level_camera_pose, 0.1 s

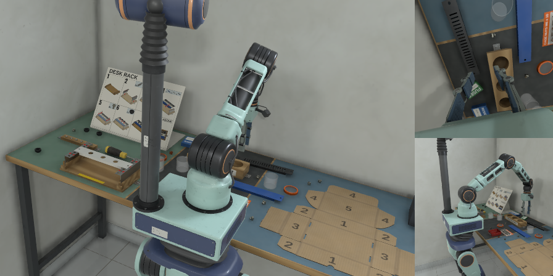R 234 847 1647, 1 100 0, -36 1 -93, 56. Base. Camera 962, 4 45 89, 100 -9 0
R558712662501600500464501407056 B500500500

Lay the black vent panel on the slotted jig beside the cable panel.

R573713665500600500464500407056
